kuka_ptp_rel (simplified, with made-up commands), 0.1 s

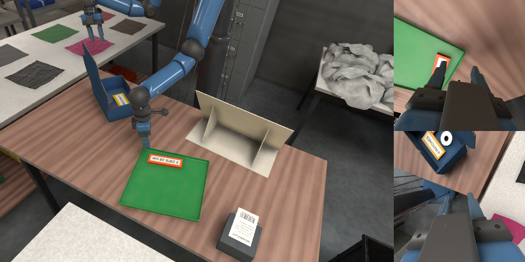R joints 14 11 100 21 -115 -67, 480 -242 228, -1 34 -94, 88 -45 -17, 40. L joints 22 18 66 -5 -87 -47, 484 399 81, -9 5 -99, -43 -90 -1, 60. Torso joints 826. Base. Camera 760 1061 863, -45 -55 -70, -84 52 12

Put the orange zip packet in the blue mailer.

R: PTP_REL {A1 -0.07, A2 0.07, A3 -0.13, A4 -0.03, A5 0.05, A6 0.04}
L: PTP_REL {A1 2.80, A2 1.12, A3 -2.99, A4 -0.90, A5 1.81, A6 -5.84}
